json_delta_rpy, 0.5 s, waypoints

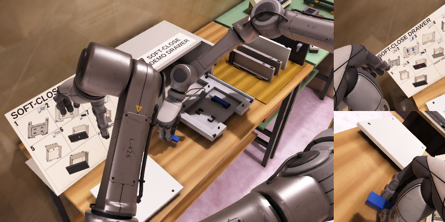R 600 64 30, 0 0 -100, -14 99 0, 13, tips 16 34 134, 25 62 135, 7 63 135, -11 45 62. L 545 398 427, 0 0 -100, -100 0 0, 104, tips 9 10 133, 25 -112 135, 7 -113 135, -11 -113 131. Base. Camera 66 668 976, 47 -52 -71, -74 -67 0

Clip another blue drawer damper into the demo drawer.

{"right": {"position": {"x": -13.3, "y": -66.8, "z": 60.8}, "rotation": {"roll": 0.1, "pitch": -0.2, "yaw": 0.0}, "grip": 0.01, "thumb": {"thumb_x": 1.1, "thumb_y": 18.4, "thumb_z": -6.2}, "index": {"index_x": -1.3, "index_y": -8.6, "index_z": -3.3}, "middle": {"middle_x": -0.8, "middle_y": -9.5, "middle_z": -4.1}, "ring": {"ring_x": 0.0, "ring_y": 2.3, "ring_z": -1.5}}, "left": {"position": {"x": -0.2, "y": -0.7, "z": 0.4}}, "base": {"forward": 0.0, "left": -0.2, "turn_left": 0.0}}
